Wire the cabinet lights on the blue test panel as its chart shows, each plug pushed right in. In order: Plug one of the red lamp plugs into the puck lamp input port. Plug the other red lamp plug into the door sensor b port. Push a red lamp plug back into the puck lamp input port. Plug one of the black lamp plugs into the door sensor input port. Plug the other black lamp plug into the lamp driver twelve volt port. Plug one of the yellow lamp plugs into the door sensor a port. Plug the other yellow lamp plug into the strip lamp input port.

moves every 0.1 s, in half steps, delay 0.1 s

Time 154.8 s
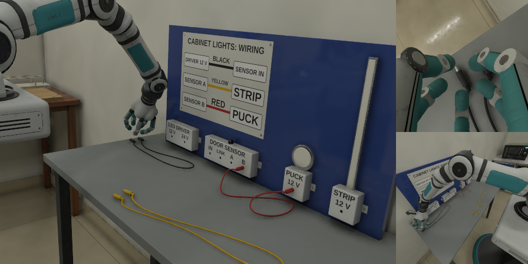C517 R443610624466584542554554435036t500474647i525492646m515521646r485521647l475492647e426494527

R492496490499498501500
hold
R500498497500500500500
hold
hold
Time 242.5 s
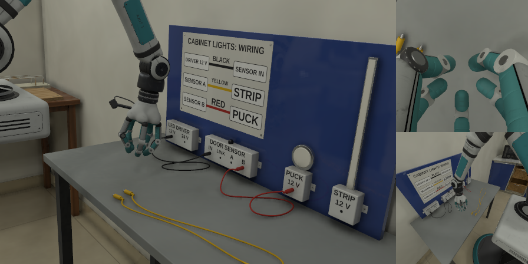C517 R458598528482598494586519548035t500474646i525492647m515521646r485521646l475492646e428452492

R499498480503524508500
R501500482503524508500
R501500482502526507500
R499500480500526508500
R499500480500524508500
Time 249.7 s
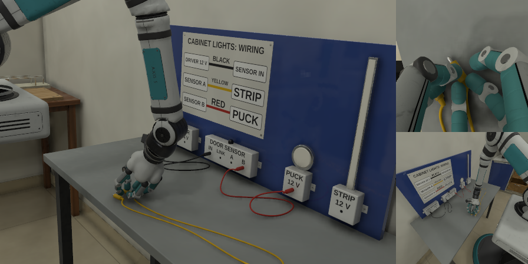C517 R457621503456584533567555449008t500487645i526491647m510506644r491506645l473491647e457471474

R499486499t500501500
R499482499t500501500
R499478499
R499474499
R499472499r505498498
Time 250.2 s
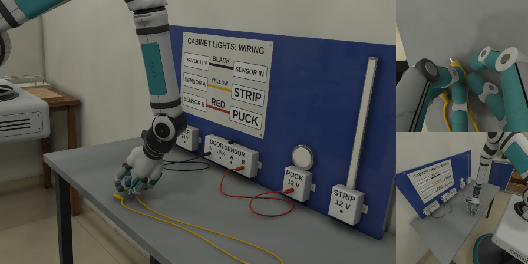C517 R457617503457584533567554449006t500490644i526491647m510506644r491507645l473491647e455468474

R499470499
R499472499
R501482499
hold
R499498499
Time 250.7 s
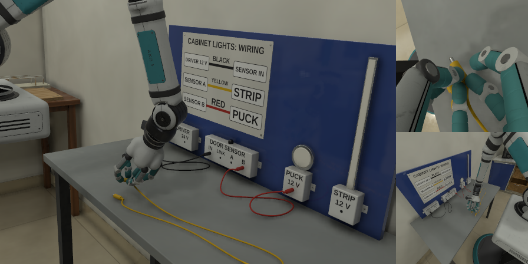C517 R457611503457584533567554449006t500490644i526491647m510506644r491507645l473491647e451462472

hold
R500496500
R510480504498502496500
R522466509494508492500
R529468516488516486500
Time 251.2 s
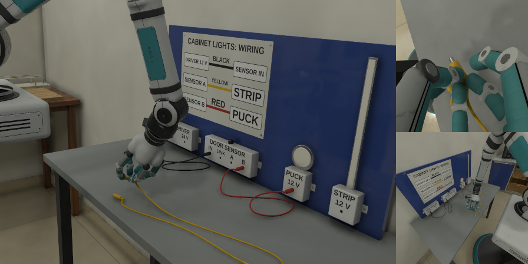C517 R459608504459585533567552448006t500490644i526491647m510506644r491507645l473491647e449461472

R534480520485522484500
R536488519484526482500
R538492518484528482500
R535496518486530482500
R533498517489530482500
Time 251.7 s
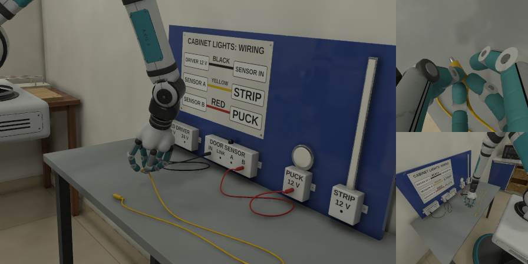C517 R469604509479594527559534427006t500490644i526491647m510506644r491507645l473491647e441454475

R532498515489532482500
R530498514492532482500
R529498516495532482500
R529498516496532483500
R529496516498532485500
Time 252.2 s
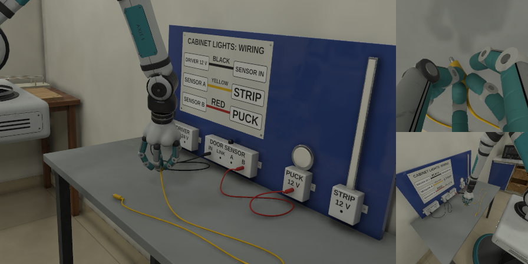C517 R478604514502597522538520410006t500490644i526491647m510506644r491507645l473491647e437452478

R530498514499534483500
R529498513502534483500
R529498513503532484500
R528498514503530484500
R526498513503530484500
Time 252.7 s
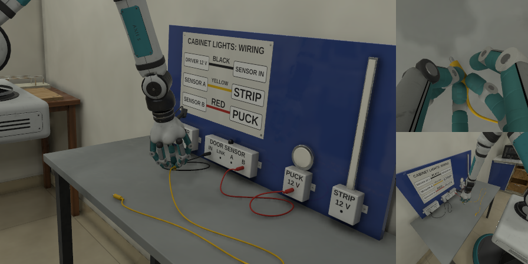C517 R487604518522596519512517402006t500490644i526491647m509506644r491507645l473491647e435452482

R523498510506528487500
R522498509509526487500
R523498510509524487500
R523500513511526485500
R528500514513528485500
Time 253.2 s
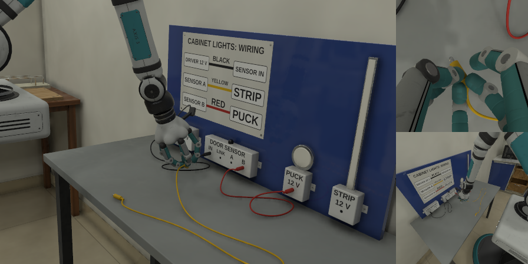C517 R494604522538591518489523403006t500490644i526491647m509506644r491507645l473491647e435454486

R528500514515530484500
R530500514516530485500
R529502516518528484500
R531504517519528485500
R531504517522528485500
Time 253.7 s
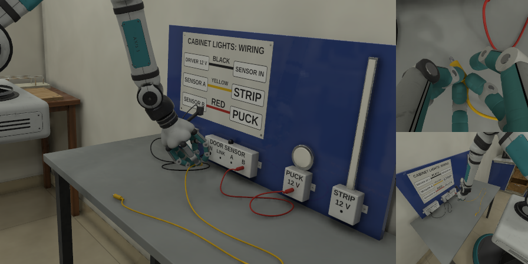C517 R503605526556581518468540414006t500490644i526491647m509506644r491507645l473491647e437459491

R531506517522526485500
R531508520522524485500
R532508521525524485500
R534510522526522483500
R535512524525520485500
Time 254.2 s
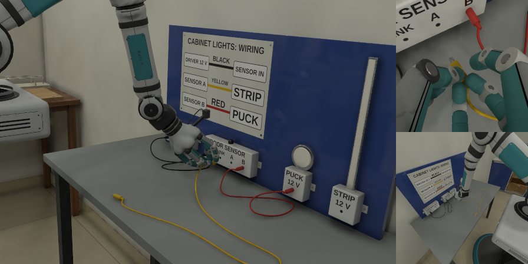C517 R512607532570569519457562435006t500490644i526491647m509506644r491507645l473491647e441467497

R534512525515512492500
R531512523506504497500
R518506510
R506500503
hold
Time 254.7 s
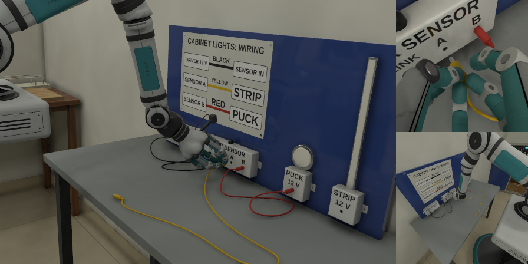C517 R520609538575563519456570444006t500490644i526491647m509506644r491507645l473491647e445475502

hold
R501498499496500504500
R504498501495500509500
R506498503493500510500
R506498503492500512500
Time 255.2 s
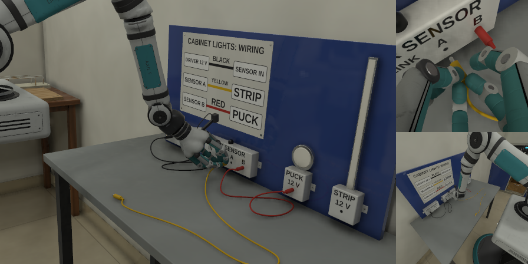C517 R520610538573566518453567442006t500490644i526491647m509506644r491507645l473491647e444474501

R506498503492500512500
R506498503492500512500
R506498500492500512500
R506498503493498510500
R504498504496498507500
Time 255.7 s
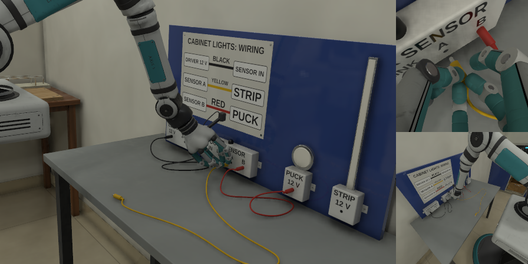C517 R522610539565575512447557437005t500490644i526491647m509506644r491507645l473491647e444473501

R506498505
R507498504
R506498503
R506496503
R506496503
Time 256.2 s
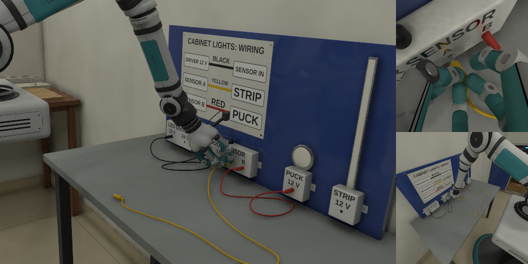C517 R524610541563577512446555436006t500490644i526491647m509506644r491507645l473491647e444473501

R507496504
R507496504
hold
R506498503m494497497
Rr504495497
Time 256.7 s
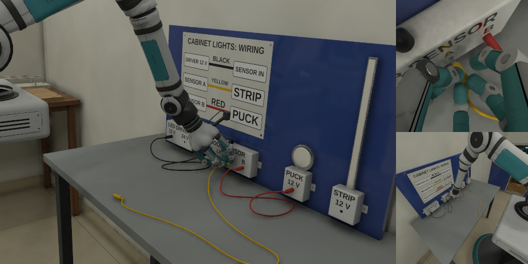C517 R524610541563577512446554436007t500490644i526491647m510508645r492509646l473491647e445474501

hold
hold
R500498497
R494498492
R488498486
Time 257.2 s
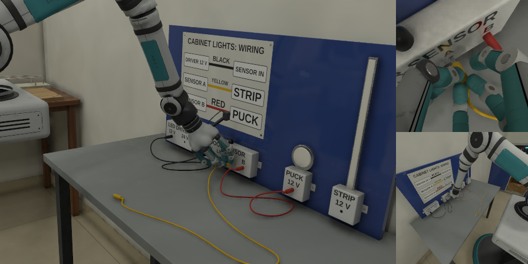C517 R524610541563577512446554436006t500490644i526491647m509507644r491508645l473491647e445474501

R482498484m495499498r505498498
R487498488m496500499
hold
hold
hold
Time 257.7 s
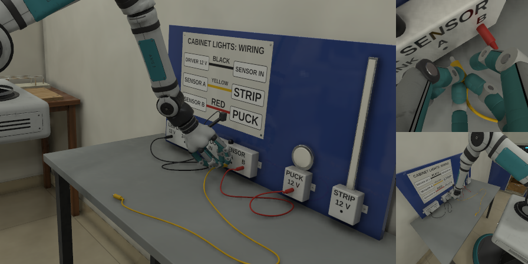C517 R521610539563576512446555436005t500490644i526491647m509506644r491507645l473491647e444472500

hold
hold
R498498496
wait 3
R501496496504500496500
R503494497507498490500
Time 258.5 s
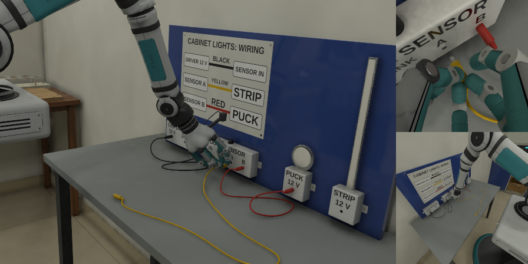C517 R521610539563577512446555436005t500490644i526491647m509506644r491507645l473491647e444472500

R501492499508496488500
R500492500508496491500
R504494501505496494500
R506498503
R506500503
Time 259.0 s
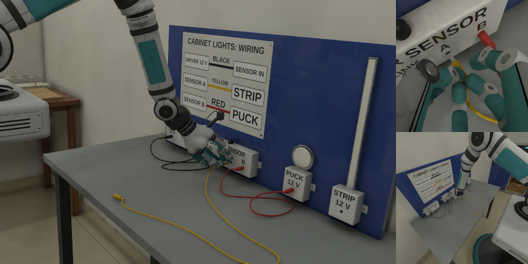C517 R522608539569570518452562438005t500490644i526491647m509506644r491507645l473491647e444472500

R506498503
R506496503
R504496504
R504496504
R504496504
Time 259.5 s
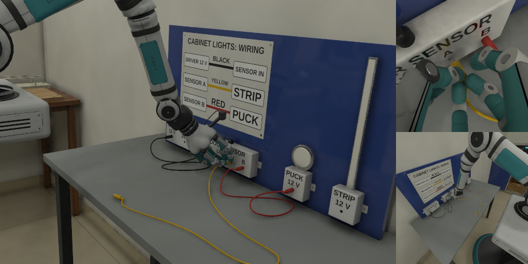C517 R524608540569570518453563438005t500490644i526491647m509506644r491507645l473491647e445473500

hold
R504496501
Rm495498498
hold
hold
R504498498504500496500
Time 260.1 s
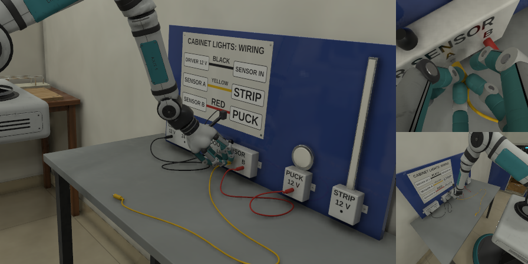C517 R524608541568571518452562438006t500490644i526491647m509507645r491508646l473491647e445473500

R506500500505498491500
R504502501508496488500
R506500503509494487500
R506500503509494487500
R506496503508494488500
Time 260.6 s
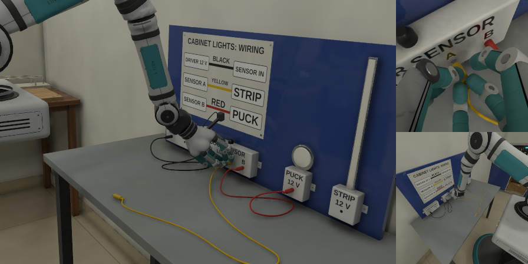C517 R524609541573565523458568440007t500490644i526491647m509508645r491509646l473491647e446475500

hold
R507494504
R507496504503500497500
hold
hold
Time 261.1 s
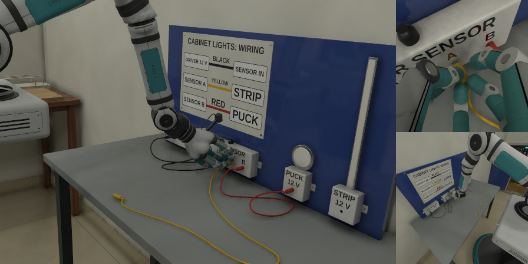C517 R524609541575561527463572441008t500490644i526491647m510509646r491510646l473491647e447477500

hold
R507492507
R509492508
R510492509
R512492508
hold
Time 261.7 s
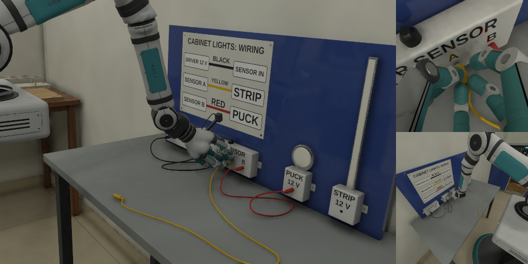C517 R525609542575561527463572441009t500490644i526491647m510510646r491510646l473491647e447477501

R512494505
hold
R510496507
hold
R512494508
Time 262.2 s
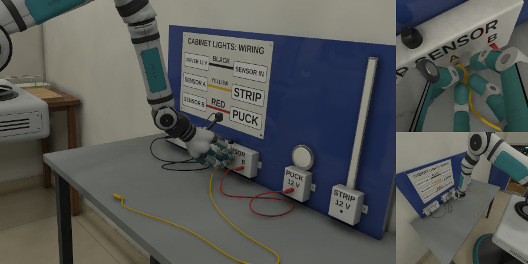C517 R525609542575561527463572441009t500490644i526491647m511510646r492510646l473491647e447477501

R513494509
R513496509
R506500503m496499499r505498498
R501498499m497500499r503500499
Rl498496501
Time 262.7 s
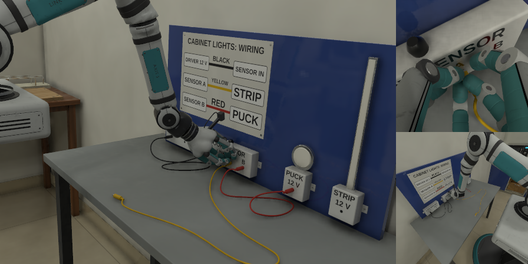C517 R527608544575560527463572441002t500490644i526491647m507505643r493505644l474493646e447477501

Rl497494502
Rr502500499l496493502
Rl495491502
R500498497l495490502
Rl495490502
hold
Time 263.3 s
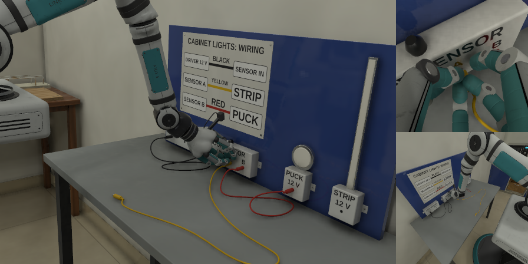C517 R526608543575560527463572441001t500490644i526491647m506505643r493505643l473490647e447477501

Rl495493503
Rl495494503
Rt500494502i495502500m502506502r499506502l502500502
R499496499t500487502m507513503r494513503l508504499
R496496496t500487502i498501500m508514503r493514503l506504499
R491496492499498501500m507513503r493512502
R490490493497496503500t500494502m504510502l499500500
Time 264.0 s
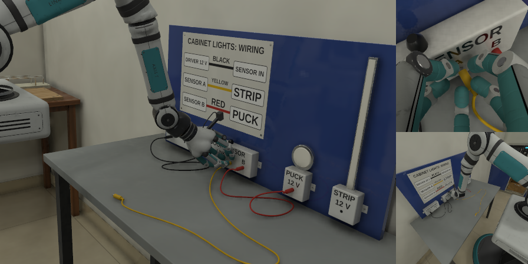C517 R525608543575560527464572441025t500479645i523493647m513516645r488517646l478493647e447477501

R488488495497494503500t500495501m501503501r499502500
R489488498497492503500t500499500m500499500
R493492496m499498500
R497494497500498503500
hold
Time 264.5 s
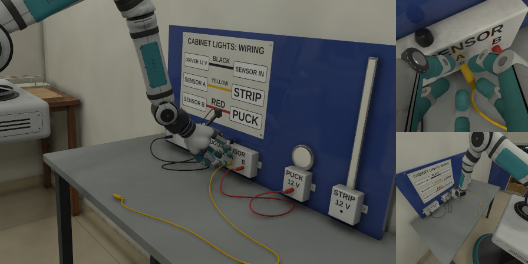C517 R523606542572562530465570438034t500475647i524493647m515520647r486520646l477493647e446473499

hold
R503506494
R505510491
R507512493
R504512496
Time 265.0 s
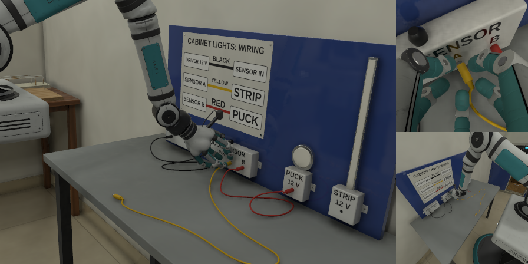C517 R524607542572563530464570438033t500475647i524493647m514520647r486520646l477493647e447474498

R503508497
R503504497
Rr499501501
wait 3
Rr500501501
hold
Rr500502501
hold
hold
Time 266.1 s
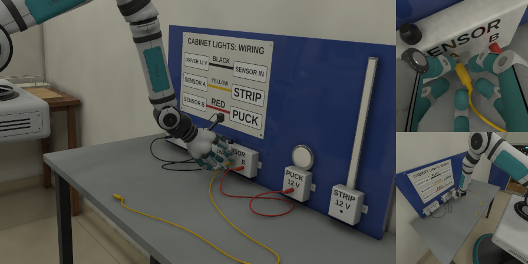C517 R525609541572563530464570438033t500475647i524493647m514520647r485520646l477493647e448476499

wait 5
Rr500502500
hold
hold
hold
hold
R498498496
hold
hold
hold
Rt500505500i502499500m495493500r505494500l498499500
hold
Rm495493500r505494500
Rt500501500m495493500r505494500
